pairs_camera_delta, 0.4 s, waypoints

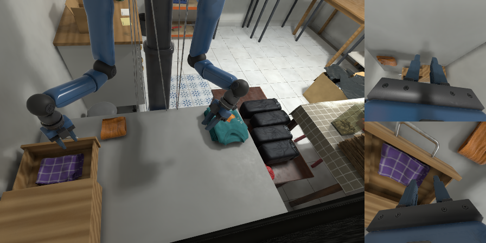R -484 86 769, -9 63 77, 62 -57 53, 39. L 116 17 858, -56 70 44, 36 68 -63, 27. Base. Camera 900, 10 -58 -81

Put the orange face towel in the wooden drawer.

R: position x=+58 y=-34 z=+32 rotation rx=+2.2 ry=-9.6 rz=-12.1 grip=+4 | L: position x=+0 y=+0 z=+0 | base forward=+0 left=+0 turn_left=+0.0
